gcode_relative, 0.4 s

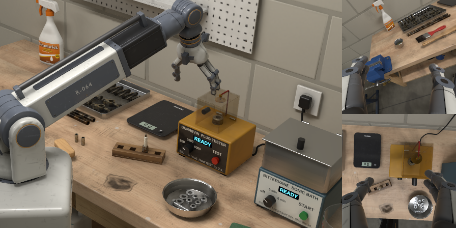R 333 -655 265, 24 -22 -95, -63 -78 2, 110, tips 0 -64 145, 12 63 147, -12 63 147. L 607 247 223, 59 -60 -54, -80 -45 -39, 126, tips 0 75 145, 12 -74 147, -12 -74 147. Camera -1152 -345 969, 87 -14 -47, -13 -99 6

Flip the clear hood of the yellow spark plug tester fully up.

T1 G91 G1 X-20.1 Y-23.5 Z-2.4 A0.9 B-1.0 C-4.5 S110.1
T2 G91 G1 X-0.2 Y-0.2 Z0.2
